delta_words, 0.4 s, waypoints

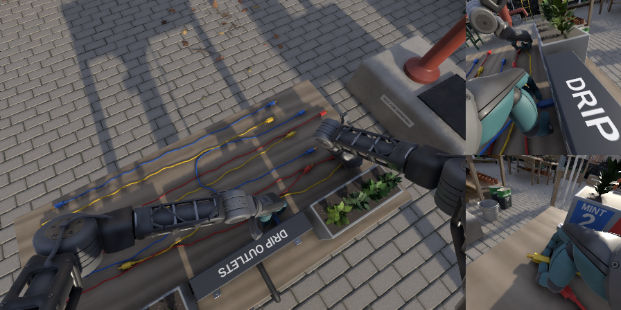R 437 798 333, 28 92 28, 70 1 -72, 3, tips 17 33 105, 19 58 106, 6 43 72, -10 40 64. L 137 766 102, 21 93 -30, -79 -2 -61, 15, tips 17 -26 106, 17 -68 107, 6 -43 71, -10 -41 62. Base. Camera 794, 0 92 40, 100 0 0

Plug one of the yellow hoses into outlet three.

R right 0 close 3t501506497i500496498m500500495r500500495 L right 0 close 1t501499500i500500500m500500503r500500503 B500500500
